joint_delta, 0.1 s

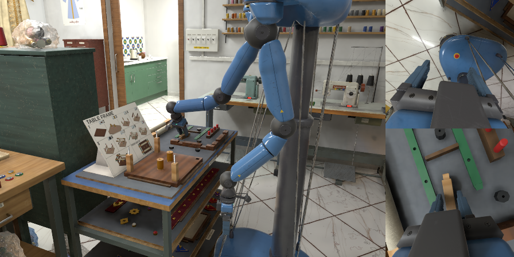R joints 13 20 59 -30 -87 105, 485 -423 827, -22 -46 -86, -91 43 1, 36. L joints 1 -23 69 0 -46 -1, 176 216 623, 0 0 -100, 0 -100 0, 94. Torso joints 777. Base. Camera 154 1357 1436, 14 -94 -30, -99 -15 0

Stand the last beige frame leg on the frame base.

R503503476505525505500 B500500500
